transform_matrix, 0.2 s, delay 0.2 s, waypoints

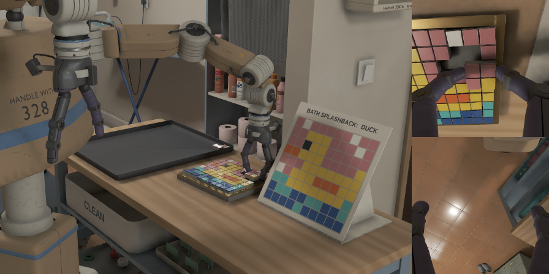R 336 -269 357, 0 0 -100, 0 100 0, 126, tips 0 -74 146, 0 74 147. L 460 464 47, -1 -2 -100, 88 -47 0, 34, tips 0 26 146, 0 -25 146. Base. Camera 872 -1097 688, -32 89 -32, 94 35 1
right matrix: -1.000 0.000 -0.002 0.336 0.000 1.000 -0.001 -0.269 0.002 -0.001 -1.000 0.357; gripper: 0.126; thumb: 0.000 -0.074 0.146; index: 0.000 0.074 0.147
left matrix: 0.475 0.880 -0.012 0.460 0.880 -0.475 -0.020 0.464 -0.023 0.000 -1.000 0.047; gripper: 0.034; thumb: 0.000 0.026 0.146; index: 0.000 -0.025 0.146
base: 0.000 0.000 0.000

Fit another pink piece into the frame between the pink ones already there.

right matrix: -1.000 0.000 -0.001 0.336 0.000 1.000 0.000 -0.268 0.001 0.000 -1.000 0.357
left matrix: 0.469 0.883 -0.013 0.460 0.883 -0.469 -0.017 0.464 -0.021 -0.004 -1.000 0.039; gripper: 0.020; thumb: 0.000 0.017 0.144; index: 0.000 -0.012 0.143
